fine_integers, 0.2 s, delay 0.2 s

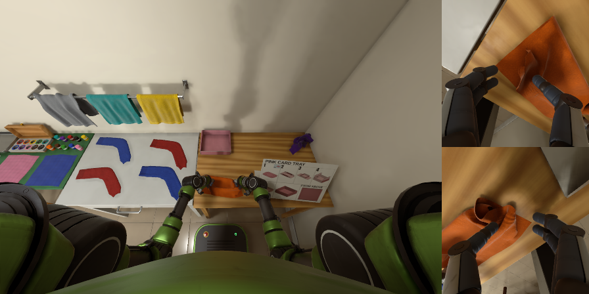R 394 -138 45, 0 0 -100, -64 -76 0, 58, tips 0 -38 146, 12 37 147, -12 37 147. L 401 97 46, 0 0 -100, 59 -81 0, 58, tips 0 38 146, 12 -37 147, -12 -37 147. Base. Head 0 57. Camera 102 0 1020, 54 0 -84, 0 -100 0
39413,-13801,4481,29496,-10780,-44,5755,0,-3784,14578,1151,3682,14688,-1152,3680,14688,40056,9724,4553,-29865,-9695,-18,5765,0,3793,14588,1152,-3686,14672,-1151,-3679,14675,0,0,0,-8,10017

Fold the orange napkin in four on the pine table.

38179,-14857,9001,29488,-10789,-55,6396,0,-4055,14578,1152,3952,14689,-1152,3951,14689,38804,12324,9093,-29856,-9697,1,6245,0,4031,14588,1151,-3958,14671,-1151,-3951,14675,-13,2,0,-2,10016
